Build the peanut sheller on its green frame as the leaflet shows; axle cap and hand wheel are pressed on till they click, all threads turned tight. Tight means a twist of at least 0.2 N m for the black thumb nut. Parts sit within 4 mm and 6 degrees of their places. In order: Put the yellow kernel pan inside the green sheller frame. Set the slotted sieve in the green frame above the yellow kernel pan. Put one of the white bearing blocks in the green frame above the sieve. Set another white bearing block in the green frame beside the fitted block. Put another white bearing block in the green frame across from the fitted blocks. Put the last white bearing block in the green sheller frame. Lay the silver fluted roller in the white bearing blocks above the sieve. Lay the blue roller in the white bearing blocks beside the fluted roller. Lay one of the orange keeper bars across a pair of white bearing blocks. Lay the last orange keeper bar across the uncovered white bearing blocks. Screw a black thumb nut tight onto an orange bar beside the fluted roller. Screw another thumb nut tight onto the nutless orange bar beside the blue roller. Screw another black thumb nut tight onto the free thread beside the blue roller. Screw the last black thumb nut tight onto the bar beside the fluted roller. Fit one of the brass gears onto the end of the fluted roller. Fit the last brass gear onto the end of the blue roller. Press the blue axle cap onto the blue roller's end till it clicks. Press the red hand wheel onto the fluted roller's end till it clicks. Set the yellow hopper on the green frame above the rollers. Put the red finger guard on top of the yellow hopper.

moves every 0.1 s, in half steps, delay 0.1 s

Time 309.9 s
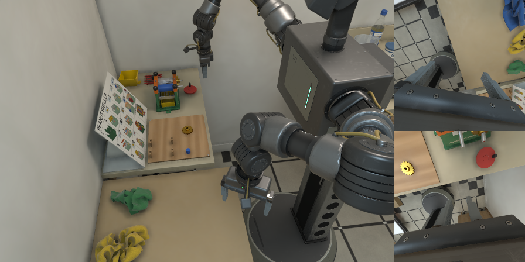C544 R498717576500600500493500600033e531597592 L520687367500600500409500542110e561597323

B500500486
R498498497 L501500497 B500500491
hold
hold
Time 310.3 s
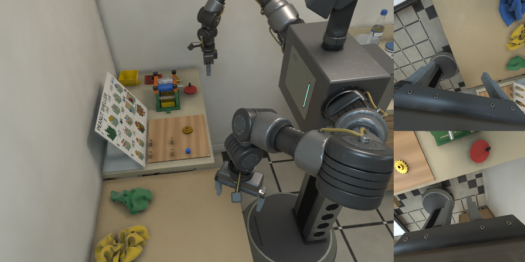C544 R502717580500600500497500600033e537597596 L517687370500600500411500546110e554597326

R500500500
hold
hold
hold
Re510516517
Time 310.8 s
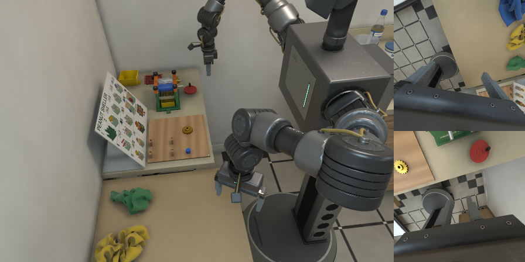C544 R502717580500600500497500600033e537597596 L517687370500600500411500546110e554597326

Re519532533
Re526542540
R501500502500500500504e524544537
R512502493497500502500e531540537
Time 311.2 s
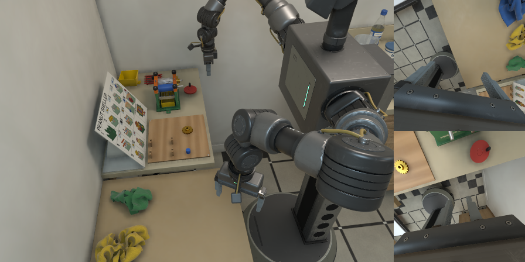C544 R502717580500600500497500600033e540602601 L517687370500600500411500546110e554597326

R530502480489498504500
R554518461479496508500
R573538447469496511500
R576548443465496511500
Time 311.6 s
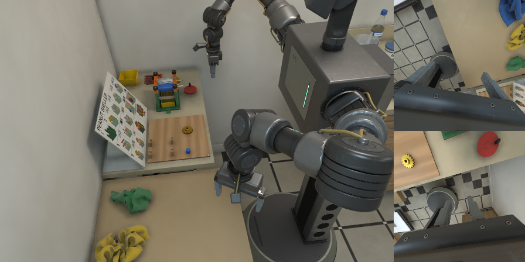C544 R507718576497600493496507600037e550610609 L516687370500600500411500546110e554597326

R557544447467496510500
R542540449468494509500
R529538448470494508500
R500538433465494511500
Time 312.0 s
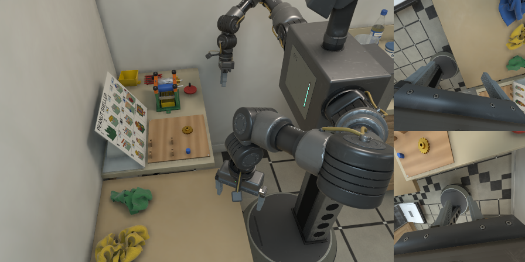C544 R519727566490595470491529595037e567628619 L517687371499600500411500546110e555597326

R463536426463494515500
R424528436474496511500
R401518452e479704476
R396508462504500500500e433678449
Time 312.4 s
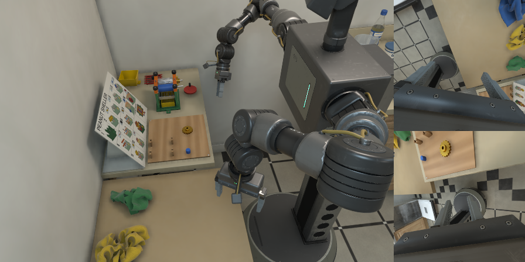C544 R511734551484584448484549585037e570648621 L517687370499600500411499546110e555597326

R397506459514500496500e396630434
R403510455522500494500
R411514453527500491500e362554417
R419516450532502491500e358504421
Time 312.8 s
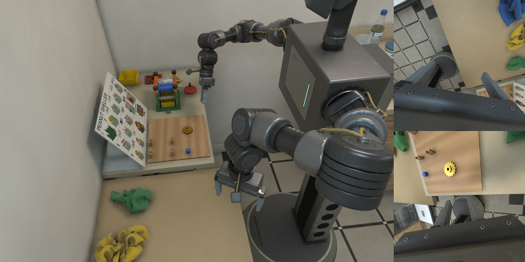C544 R491736542486589456485542590037e553678609 L517687370500600500411500546110e554597326

R430520449535504489500e356460422
R439526443540504488500e357440413
R447530443540502488500e367440398
R461532442540502488500e380446385
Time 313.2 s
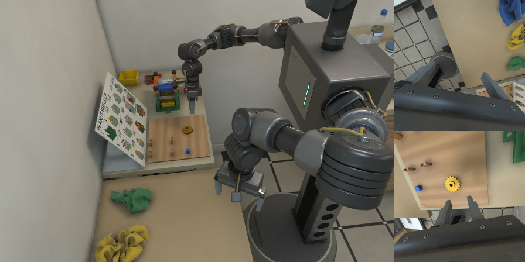C544 R477741531494598479489520597037e524674592 L517687370500600500411500546110e554597326

R474534448536504490500e403452388
R487536466525502495500e439472417
R495532487512500497500e473488458
R502522499e491498485
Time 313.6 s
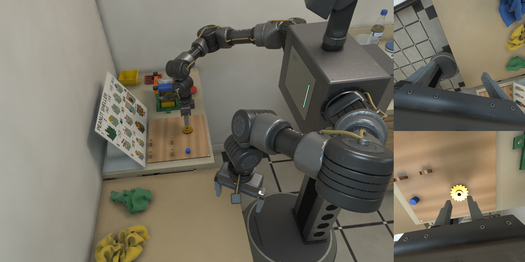C544 R472747522499600499491501600037e505665571 L517687370500600500411500546110e554597326

R500508500
hold
hold
hold
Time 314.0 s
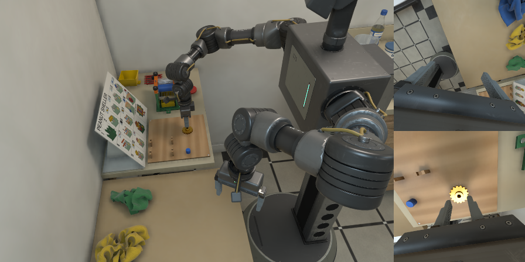C544 R472750522500600500491500600037e503664569 L517687370500600500411500546110e554597326

hold
R503514501e500498500
R503528501e498498497
R500538500e495496491
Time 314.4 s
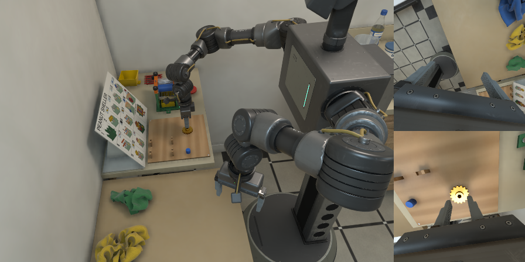C544 R472752522500600500491500600037e503664569 L517687370500600500411500546110e555597326

R499536498e494496490
R500532500
R501524502
R501516502
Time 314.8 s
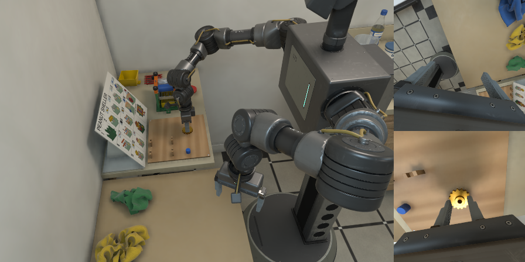C544 R472759522500600500491500600037e502664567 L517687370500600500411500546110e554597326

hold
hold
hold
R500500500500502500463
hold
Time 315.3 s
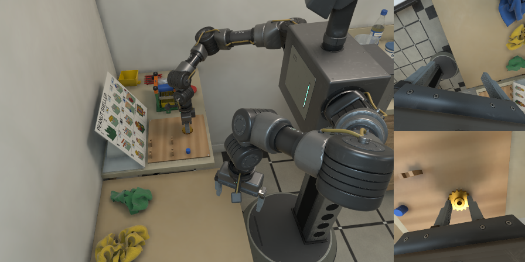C544 R472760522500600500491500600037e503665567 L517687370500600500411500546110e554597326

hold
hold
hold
hold
R506478506497498502500
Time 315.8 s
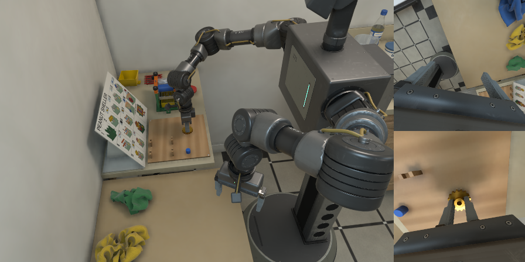C544 R472760522500600500492500600023e503665567 L517687370500600500411500546110e554597326

R509458515492496507500
R518446534483492522500
R528444551473488537500
R538450568469484546500
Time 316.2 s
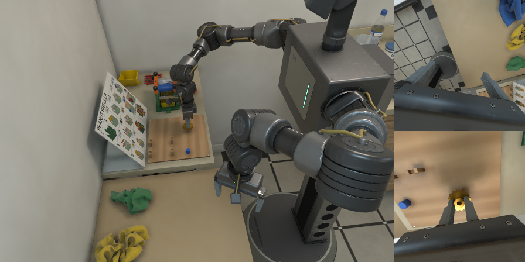C544 R473754525494600495489504599023e507662577 L516687370500600500411500546110e555597326

R539456577469484553500
R531468575475486556500
R520472572480490561500
R511478573486492562500
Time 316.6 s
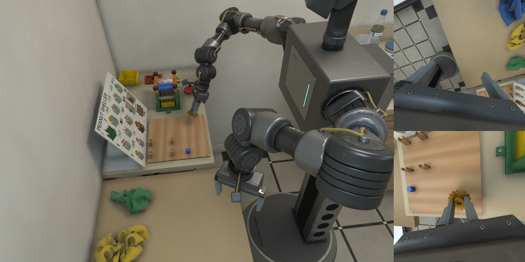C544 R481745539462589474474517595023e537660607 L517687371500600500411500546110e554597326

R505482576489496564500
R501484583495500566500
R494486587499506566500
R488488589504510565500
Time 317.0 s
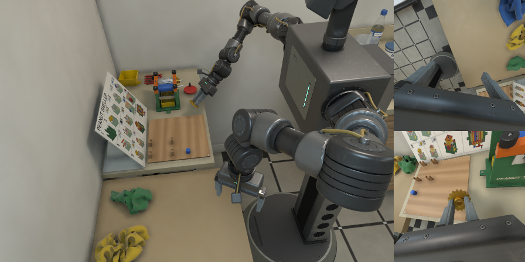C544 R482742551434567466465513593023e561658617 L517687370500600500411500546110e555597326

R485488584506514564500
R479488582508518560500e487570478
R474488578510522557500
R469488565511522549500
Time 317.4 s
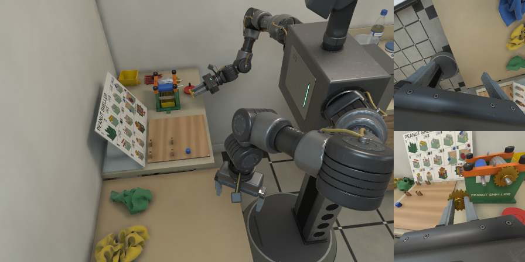C544 R479739570408529475472494596023e563667616 L517687370500600500411500546110e555597326

R471492550509522539500
R473494532507518528500e495558473
R478496518506512518500e500540481
R486498508502506508500
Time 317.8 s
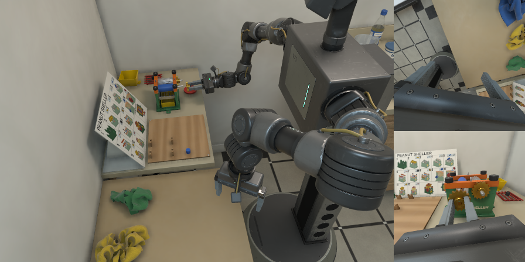C544 R473737581401504489488482598023e560681610 L517687370500600500411500546110e554597326

hold
hold
hold
R499498498494500501500
R495498499489500502500
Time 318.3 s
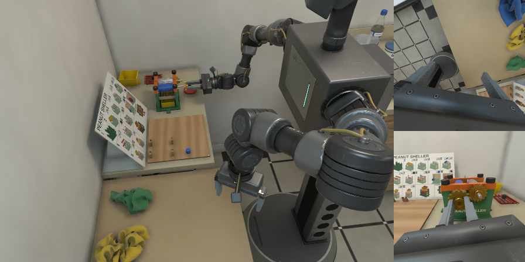C544 R472737582400501492492481598023e560684609 L517687370500600500411500546110e554597326

R487498498491500501500e506506499
R480498498e503506498
R477498497e498504497
R475498496
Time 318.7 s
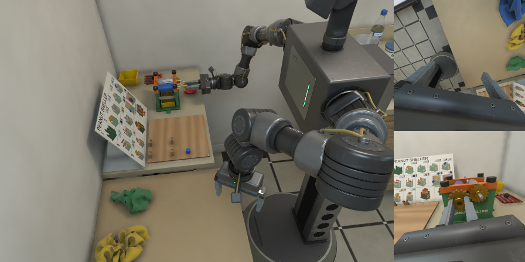C544 R469737582400500492492486599023e561685608 L517687370500600500411500546110e554597326

R475500496
R476498498
R477498497
R480498498
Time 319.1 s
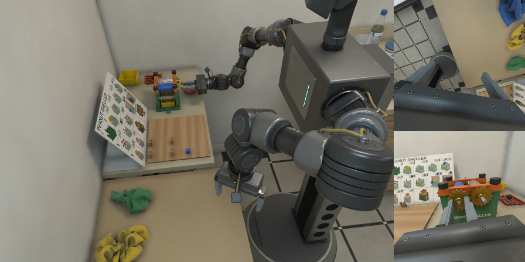C544 R465737582400500492492486599023e559686607 L517687370500600500411500546110e554597326

R487500498
hold
hold
hold
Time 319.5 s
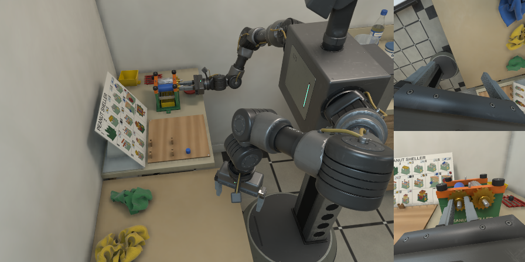C544 R461737581400500492492486599023e557686606 L517687370500600500411500546110e554597326

R500498500500500500510
hold
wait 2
R502500499
hold
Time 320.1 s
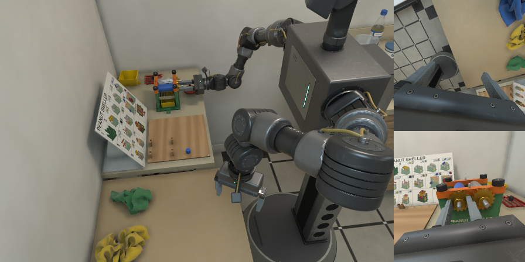C544 R461737581400500492492486599033e557686606 L517687370500600500411500546110e554597326

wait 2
R527500498
R551500493498498497500
R570504470495486484500
R570506445492474470500
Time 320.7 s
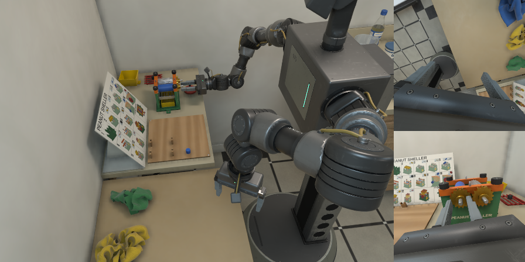C544 R466737581400501491491487599033e560685608 L517687370500600500411500546110e554597326

R554510426490468455500
R535514414487468447500
R521512394489472442500
R516514379492476440500
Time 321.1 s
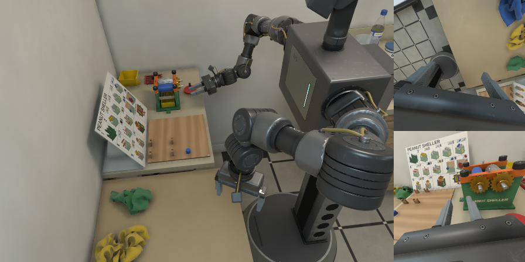C544 R477739568407525472471499596033e564671615 L517687370500600500411500546110e554597326

R513510369499482443500
R513510365500486444500
R511510366502492445500e416508468
R507508368507496445500
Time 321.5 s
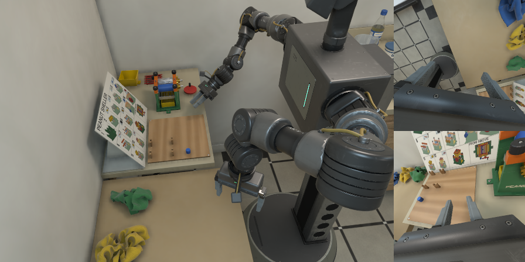C544 R480741542428557460462516591033e558666615 L517687370500600500411500546110e554597326

R505508379511500444500
R505508388516502444500
R501508388521506446500
R497506385527510447500e322478329
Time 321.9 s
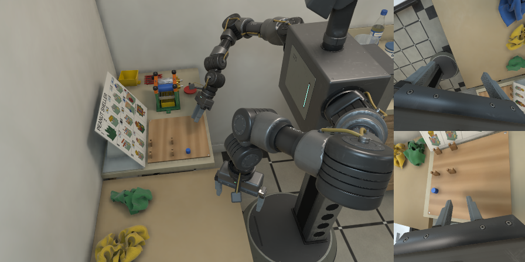C544 R482743517455581464469524592033e532668601 L517687370500600500411500546110e554597326

R489508388531514447500e338468301
R484510398535516449500e368450293
R476514417534514459500e405444308
R466516434529512471500e436444329
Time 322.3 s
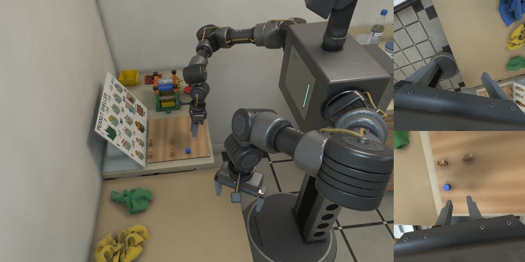C544 R480745498481596480482516597033e501663565 L517687370500600500411500546110e554597326

R470524457519508482500e464464373
R477526474513506490500e485486420
R488522488
R495510496502500499500
